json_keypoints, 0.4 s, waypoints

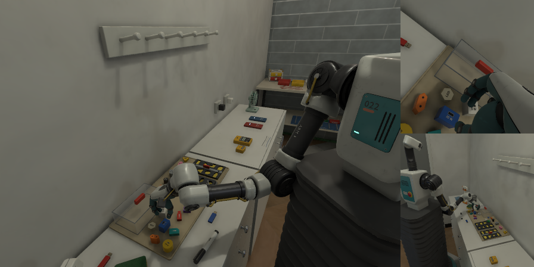R 529 -292 895, -1 0 -100, 69 -73 0, 32, tips 15 23 124, 24 70 125, 6 70 125, -10 40 66, -21 39 60. Base. Camera 545 268 1487, -26 -86 -45, -95 30 -3
{"arm": {"points": [530.3, -291.5, 1014.6, 511.7, -273.1, 894.7, 547.2, -310.6, 894.5], "thumb": [14.7, 23.4, 124.2], "index": [23.8, 69.9, 124.8], "middle": [6.1, 70.1, 125.1], "ring": [-9.9, 40.4, 66.1], "little": [-21.1, 38.9, 59.6]}, "base": [0.0, 0.0, 0.000]}

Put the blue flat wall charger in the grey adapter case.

{"arm": {"points": [534.3, -283.6, 1003.0, 516.3, -265.1, 883.1, 551.6, -302.4, 883.0], "thumb": [14.8, 23.6, 124.2], "index": [23.8, 69.7, 124.8], "middle": [6.1, 70.2, 125.1], "ring": [-9.9, 40.4, 65.8], "little": [-20.8, 38.7, 59.7]}, "base": [0.1, 0.2, 0.000]}
